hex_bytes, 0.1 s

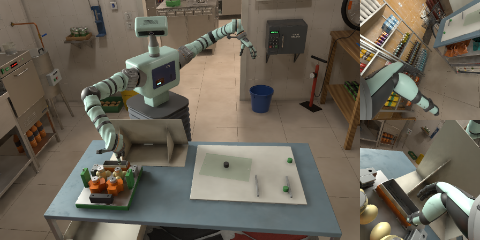R -372 902 1129, -4 100 2, -2 -2 100, 48, tips 13 9 105, 20 70 105, 6 70 105. L 371 673 1795, 0 100 0, -70 0 72, 81, tips 13 10 103, 18 -89 104, 3 -89 105. Base. Camera 1003, -5 53 85, 100 9 0

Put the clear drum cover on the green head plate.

7717D67B880980372983E8007F1800800800800800800800800800800800800800000800800800800800800800800800800800800
